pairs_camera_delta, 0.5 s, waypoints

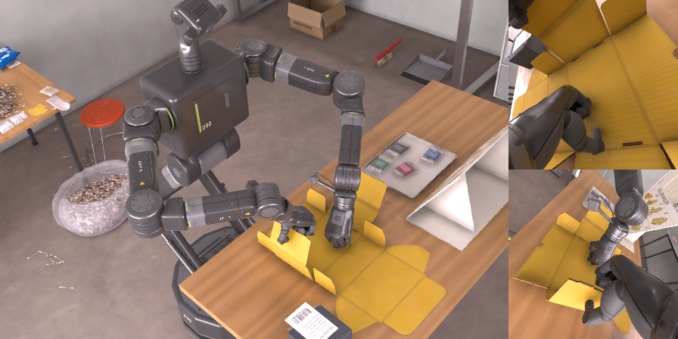R 117 188 1671, 3 80 60, 83 -35 43, 15, tips 14 13 108, 20 42 63, 6 43 74, -10 41 66, -20 40 59. L 254 211 1812, 26 56 79, 44 -80 41, 11, tips 16 -16 107, 21 -42 63, 6 -43 74, -10 -40 66, -21 -39 60. Base. Camera 1381, -11 -74 -66

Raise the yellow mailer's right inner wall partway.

R: position x=-63 y=+67 z=-31 rotation rx=+8.8 ry=+7.6 rz=-8.1 grip=-5 thumb thumb_x=+3 thumb_y=+4 thumb_z=-2 index index_x=+1 index_y=+0 index_z=+0 middle middle_x=+0 middle_y=+0 middle_z=-1 ring ring_x=-1 ring_y=+0 ring_z=+1 little little_x=+0 little_y=-1 little_z=+0 | L: position x=+0 y=+10 z=+12 rotation rx=+0.4 ry=-0.3 rz=+0.6 grip=-1 thumb thumb_x=+1 thumb_y=-1 thumb_z=+0 index index_x=+0 index_y=+1 index_z=+1 middle middle_x=+0 middle_y=+0 middle_z=+0 ring ring_x=-1 ring_y=+0 ring_z=+0 little little_x=+1 little_y=+0 little_z=-1 | base forward=+0 left=+0 turn_left=+0.0
